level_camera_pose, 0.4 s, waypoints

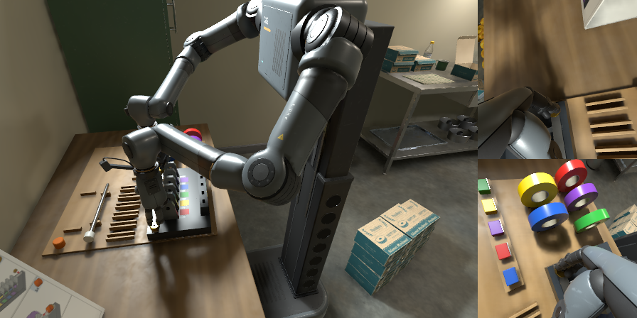R -319 573 803, -39 85 -36, 64 53 56, 96, tips 17 -10 123, 29 103 124, 6 103 124, -13 41 66. L -262 570 584, -34 81 47, -50 -58 64, 96, tips 17 10 123, 28 -100 125, 6 -104 125, -13 -40 67. Base. Camera 673, 1 56 83, 100 -2 0
R420643451461585464564553556096t500500500i500500500m500500500r500500500 L434642396466581547450442564096t500500500i500500500m500500500r500500500 B500500500

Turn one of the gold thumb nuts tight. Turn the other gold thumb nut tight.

R417646458453588498588547499096m500501501 L441644397506577564505436577096i500497499m500499500
